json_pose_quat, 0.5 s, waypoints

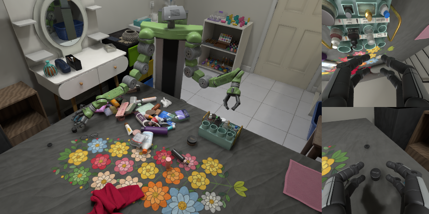R 688 -620 77, 57 -66 -50, -76 -65 0, 51, tips 18 -33 146, 18 33 146, -18 33 146, -18 -34 147. L 532 495 253, 70 -13 -71, 40 88 24, 24, tips 18 20 147, 18 -20 147, -18 -20 147, -18 20 147. Base. Camera 1760 131 1163, -78 -8 -62, -13 99 3
{"right": {"position": [0.688, -0.620, 0.077], "rotation": [0.208, 0.788, -0.360, 0.455], "gripper": 0.051, "thumb": [0.018, -0.033, 0.146], "index": [0.018, 0.033, 0.146], "middle": [-0.018, 0.033, 0.146], "ring": [-0.018, -0.034, 0.147]}, "left": {"position": [0.532, 0.495, 0.253], "rotation": [0.381, 0.240, 0.892, 0.032], "gripper": 0.024, "thumb": [0.018, 0.020, 0.147], "index": [0.018, -0.020, 0.147], "middle": [-0.018, -0.020, 0.147], "ring": [-0.018, 0.020, 0.147]}, "base": [0.000, 0.000, 0.000]}

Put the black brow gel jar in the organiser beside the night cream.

{"right": {"position": [0.710, -0.643, 0.041], "thumb": [0.019, -0.034, 0.147], "index": [0.018, 0.033, 0.147]}, "left": {"middle": [-0.018, -0.019, 0.147]}}
